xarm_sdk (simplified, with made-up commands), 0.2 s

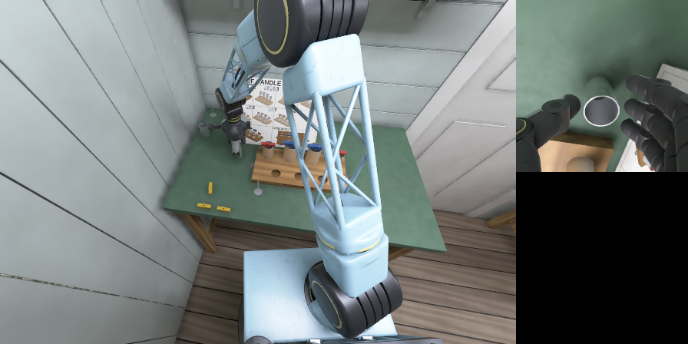R 660 266 36, 8 1 -100, 100 2 8, 51, tips 0 -38 176, 30 36 178, 0 37 178, -30 36 178. Base. Camera 13 200 745, 58 -3 -82, -5 -100 0
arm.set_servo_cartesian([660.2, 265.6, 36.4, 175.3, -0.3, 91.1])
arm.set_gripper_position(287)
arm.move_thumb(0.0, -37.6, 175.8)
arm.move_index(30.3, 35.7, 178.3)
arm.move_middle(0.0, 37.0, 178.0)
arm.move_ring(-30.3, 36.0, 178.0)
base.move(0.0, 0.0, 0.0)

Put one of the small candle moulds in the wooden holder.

arm.set_servo_cartesian([660.3, 265.8, 29.2, 175.1, -0.4, 91.0])
arm.set_gripper_position(237)
arm.move_thumb(0.0, -31.6, 175.8)
arm.move_index(30.3, 28.7, 178.3)
arm.move_middle(0.0, 31.0, 177.9)
arm.move_ring(-30.3, 30.0, 178.0)
